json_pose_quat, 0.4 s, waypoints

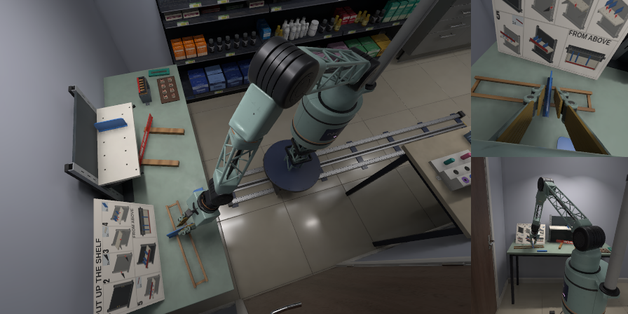R 390 -901 70, 9 -59 -80, -99 -16 0, 26. Base. Camera 613 -739 1121, -43 15 -89, 29 96 2
{"arm": {"position": [0.390, -0.901, 0.070], "rotation": [0.207, 0.723, -0.614, 0.240], "gripper": 0.026}, "base": [0.000, 0.000, 0.000]}

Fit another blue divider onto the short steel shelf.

{"arm": {"position": [0.392, -0.910, 0.057], "rotation": [0.207, 0.723, -0.613, 0.242]}}
